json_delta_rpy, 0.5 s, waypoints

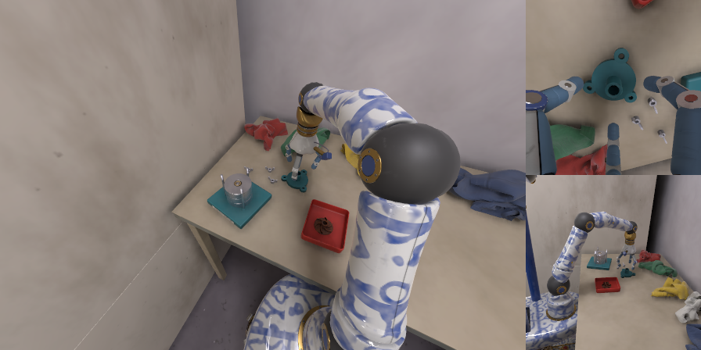R 517 105 75, 1 0 -100, -24 97 0, 86, tips 0 -51 146, 44 26 147, -45 26 147. Base. Camera 19 163 554, 67 10 -73, 15 -99 0

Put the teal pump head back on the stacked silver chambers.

{"arm": {"position": {"x": 0.1, "y": 0.1, "z": -14.5}, "rotation": {"roll": -0.2, "pitch": 0.0, "yaw": 0.5}, "grip": 0.49, "thumb": {"thumb_x": 0.0, "thumb_y": 9.4, "thumb_z": 0.0}, "index": {"index_x": -7.1, "index_y": -4.6, "index_z": 0.0}, "middle": {"middle_x": 7.1, "middle_y": -4.6, "middle_z": 0.0}}, "base": {"forward": 0.0, "left": 0.1, "turn_left": 0.0}}
